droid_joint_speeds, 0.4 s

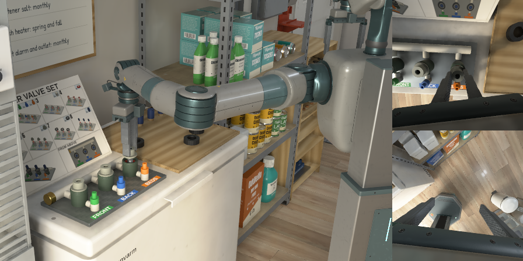R joints 112 34 -81 109 -65 103 -101, 503 -140 1161, 0 0 -100, 0 -100 0, 128. L joints 85 125 -85 107 93 -91 37, 166 745 952, 0 0 -100, 82 -57 0, 32. Torso joints 670. Base. Camera -1382 915 1691, 89 -22 -40, -23 -97 4

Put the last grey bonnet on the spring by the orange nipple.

[0.00, 0.00, 0.00, 0.00, 0.00, 0.00, 0.00, 0.00, 0.01, 0.00, -0.11, 0.00, -0.03, 0.10, 0.00, 0.79, 0.001, 0.000, 0.000, 0.000]
